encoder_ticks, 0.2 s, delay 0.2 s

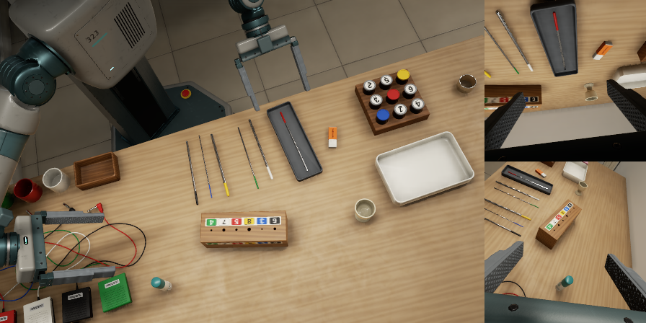R joints 19 67 26 119 -73 91 -33, 490 -415 274, 51 60 -62, 85 -46 25, 128. L joints 94 55 -94 144 -134 64 -111, 547 133 148, 64 -40 -66, 53 85 0, 128. Torso joints 603. Camera 952 -306 1185, -33 21 -92, 78 61 -14
2263,2805,2340,3402,1216,3079,1671,128,3116,2674,977,3689,522,2781,781,128,603

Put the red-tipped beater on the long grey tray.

done
